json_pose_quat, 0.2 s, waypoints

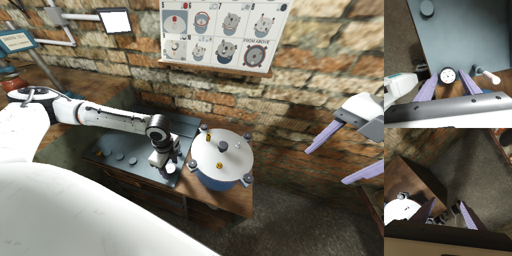R 440 -216 268, 0 0 -100, -66 -75 0, 80. L 339 229 40, 0 -1 -100, 100 3 0, 68. Base. Head 25 46. Camera 143 34 567, 63 29 -72, 42 -91 0
{"right": {"position": [0.440, -0.216, 0.268], "rotation": [0.001, 0.935, -0.354, 0.001], "gripper": 0.080}, "left": {"position": [0.339, 0.229, 0.040], "rotation": [0.003, 0.696, 0.718, -0.001], "gripper": 0.068}, "base": [0.000, 0.000, 0.000], "head": [0.436, 0.805]}

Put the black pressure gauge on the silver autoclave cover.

{"right": {"rotation": [0.001, 0.936, -0.353, 0.001]}, "left": {"position": [0.339, 0.229, 0.038], "rotation": [0.004, 0.696, 0.718, -0.001]}}
